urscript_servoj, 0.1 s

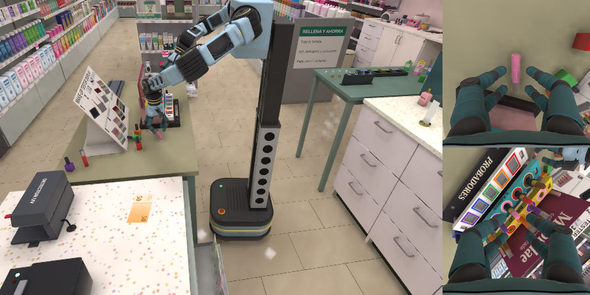R joints 53 44 -81 125 32 -65 28, 445 -35 1106, 50 35 -80, 39 73 56, 30, tips 18 -23 131, 19 23 131, -19 23 131, -19 -22 131. L joints 65 41 -100 85 71 -62 -102, 466 211 945, 0 0 -100, 88 48 0, 30, tips 18 23 131, 19 -23 131, -19 -23 131, -19 23 131. Torso joints 928. Base. Camera 195 1294 1610, -3 -81 -58, -100 2 3
servoj([0.9337, 0.7620, -1.4071, 2.1776, 0.5532, -1.1340, 0.4860]) # right
rq_move(187) # right
set_thumb([0.018, -0.023, 0.131]) # right
set_index([0.019, 0.023, 0.131]) # right
set_middle([-0.019, 0.023, 0.131]) # right
set_ring([-0.019, -0.022, 0.131]) # right
servoj([1.1263, 0.7204, -1.7428, 1.4766, 1.2477, -1.0883, -1.7753]) # left
rq_move(187) # left
set_thumb([0.018, 0.023, 0.131]) # left
set_index([0.019, -0.023, 0.131]) # left
set_middle([-0.019, -0.023, 0.131]) # left
set_ring([-0.019, 0.023, 0.131]) # left
set_torso([0.928])
set_base([0.000, 0.000, 0.0000])

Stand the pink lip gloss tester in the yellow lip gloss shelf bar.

servoj([0.8579, 0.7392, -1.3588, 2.1950, 0.5743, -1.1225, 0.6592]) # right
set_ring([-0.019, -0.023, 0.131]) # right
servoj([1.1270, 0.7214, -1.7427, 1.4782, 1.2468, -1.0885, -1.7746]) # left
rq_move(186) # left
set_thumb([0.018, 0.024, 0.132]) # left
set_middle([-0.019, -0.023, 0.132]) # left
set_ring([-0.019, 0.024, 0.131]) # left
set_base([0.000, 0.000, 0.0002])
